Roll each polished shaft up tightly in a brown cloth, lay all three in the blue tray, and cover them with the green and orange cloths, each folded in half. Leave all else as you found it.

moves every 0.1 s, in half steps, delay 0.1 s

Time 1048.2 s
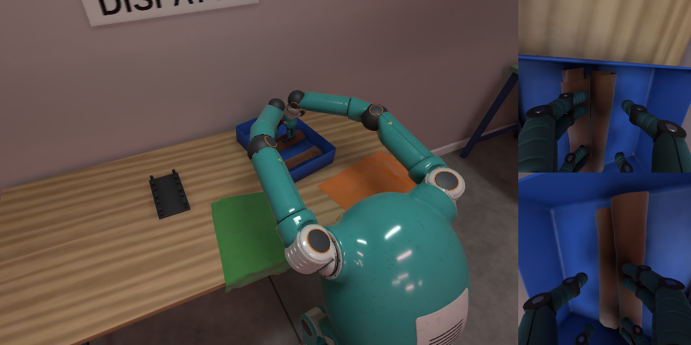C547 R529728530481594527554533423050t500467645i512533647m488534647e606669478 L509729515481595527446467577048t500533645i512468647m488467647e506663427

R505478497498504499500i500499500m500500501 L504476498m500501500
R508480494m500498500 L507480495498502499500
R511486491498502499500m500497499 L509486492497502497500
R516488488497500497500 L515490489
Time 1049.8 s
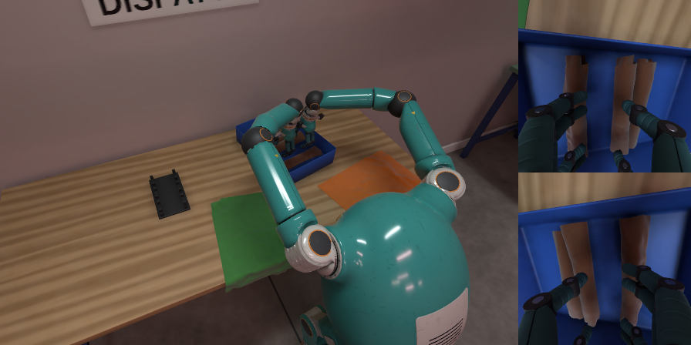C547 R549722512487597519555523419048t500467645i512533647m488532646e628657482 L529724497487597519445477580048t500533645i512468647m488468647e502650421

R519510482497500497500 L519510479497500497500
R515512483497500497500 L512510484497500497500
R510512485 L511510488
R508516488 L509516489
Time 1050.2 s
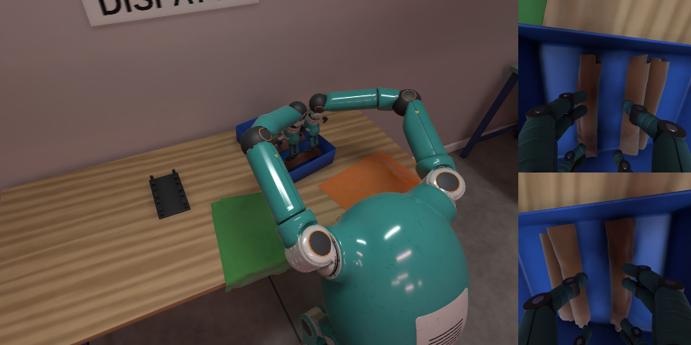C547 R552725508489598517555520419048t500467645i512533647m488532646e631657483 L532726494489598517445480581048t500533645i512468647m488468647e502650421

R507514492 L507514492
L504508495
hold
R500500500
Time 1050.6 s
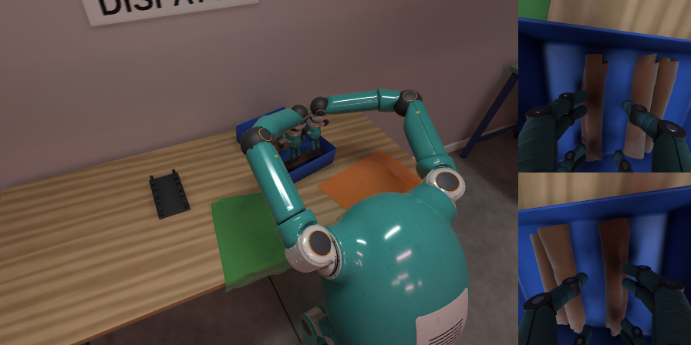C547 R553727507489598517555520419048t500467645i512533647m488532646e632657483 L533728493489598517445480581048t500533645i512468647m488468647e502651421

hold
hold
hold
hold
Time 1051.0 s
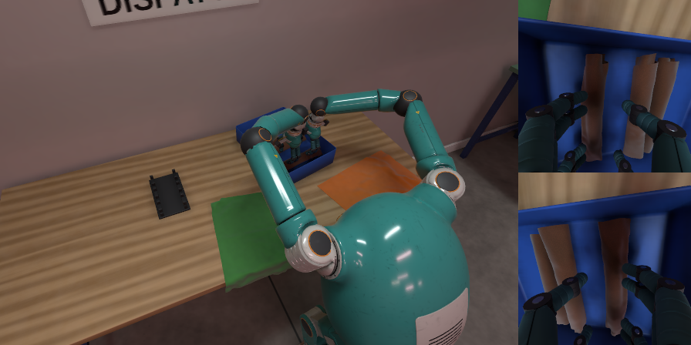C547 R553727507489598517555520419048t500467645i512533647m488532646e632657483 L533728493489598517445480581048t500533645i512468647m488468647e502651421

hold
hold
R500506500 L500506500
R501512498 L500512500
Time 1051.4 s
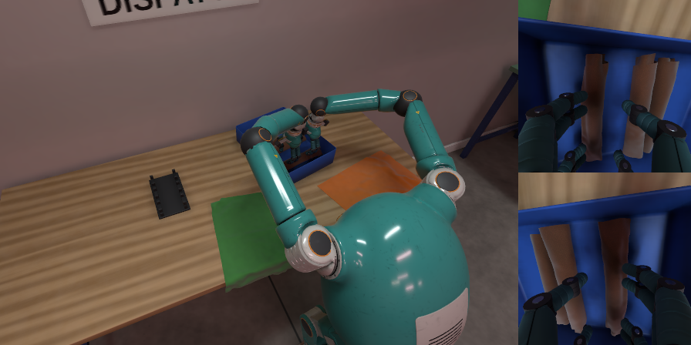C547 R553727507489598517555520419048t500467645i512533647m488532646e632658483 L533728493489598517445480581048t500533645i512468647m488468647e502651421

R500514497 L501516498
R500514500502500501500 L501516498e506498502
R500516500 L500516500502500501500e506498502
R499516502 L499514502
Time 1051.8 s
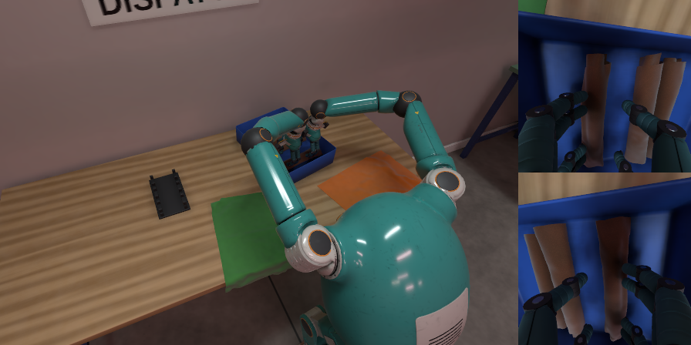C547 R553730507488598517555521419048t500467645i512533647m488532646e632658483 L533731492489598517445480581048t500533645i512468647m488468647e502651421

R497516503 L497516503502500501500
R496510505502500501500 L495510506
R498504506 L495504506
R498500506502500501500 L496498505502500501500
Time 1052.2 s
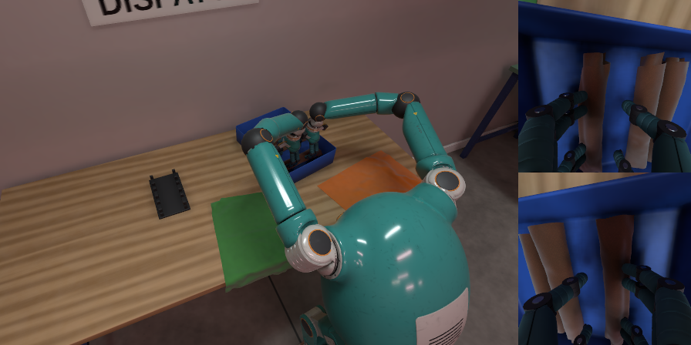C547 R553733508488598518555522419049t500467645i512533647m488532646e632660484 L532734493488598518445478581048t500533645i512468647m488468647e502653422

R496496505 L498496506
R495496506502500501500 L496496507502500501500
R495496509 L493498508
R495496509502500501500 L493496508502500501500
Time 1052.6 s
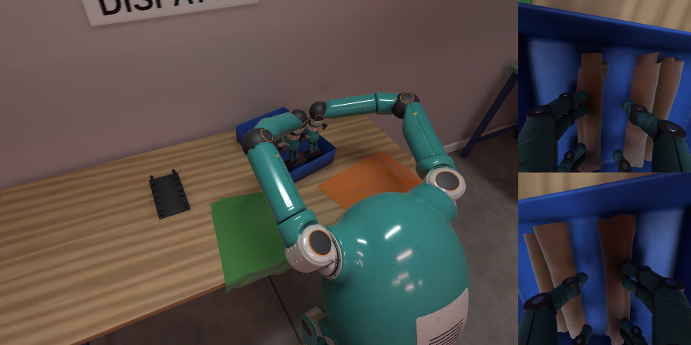C547 R552732509487597519555523419049t500467645i512533647m488532646e631660484 L531733495487597519445477580048t500533645i512468647m488468647e503653422

R494496510504500501500 L494496510
R494496510 L494496510504500501500
R492496512502500501500 L494498510
R492496512502500501500 L491496511503500503500
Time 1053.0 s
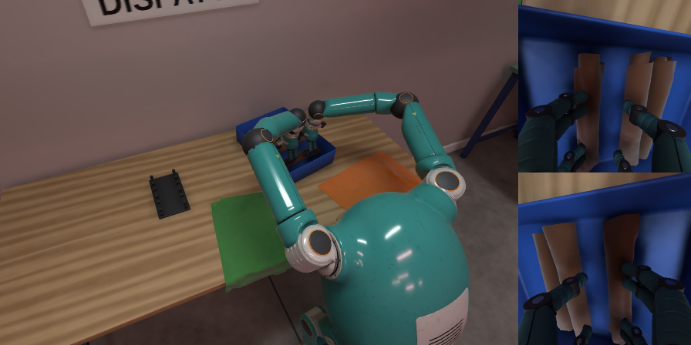C547 R550731511486597521554525420049t500467645i512533647m488532646e630660484 L530732497487597521445475580048t500533645i512468647m488468647e503653422

R492498512503500503500 L491498513
R492500512503500503500 L491500513503500503500m500501500
R491500513503500503500m500500501 L492500512
R491502513 L492500512503500503500
